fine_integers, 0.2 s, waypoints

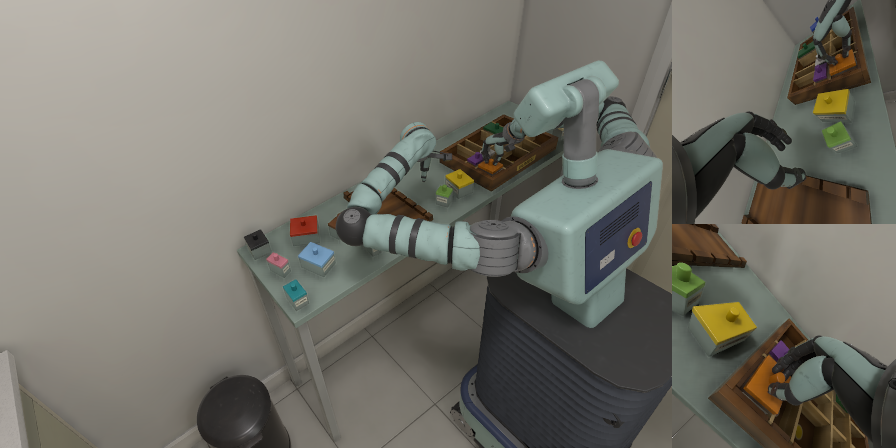R 458 -187 76, -1 1 -100, 100 4 -1, 11, tips 12 28 104, 21 52 106, 6 53 105. L 498 62 141, 0 0 -100, -70 71 0, 36, tips 13 -15 105, 20 -63 105, 6 -63 105. Base. Camera -300 809 978, 65 -35 -68, -57 -81 -13
45791,-18736,7633,-21652,-22590,13,1129,1237,2821,10437,2075,5167,10558,551,5252,10541,49830,6219,14133,11933,-29044,-30,3551,1272,-1512,10454,1975,-6317,10518,553,-6329,10498,0,0,0

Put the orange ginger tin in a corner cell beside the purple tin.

45784,-18751,7642,-21656,-22591,12,2401,1237,1920,10437,2075,6067,10558,551,6052,10541,49795,6229,14138,11936,-29050,-32,3551,1252,-1478,10452,1971,-6322,10515,550,-6335,10494,-5,8,0
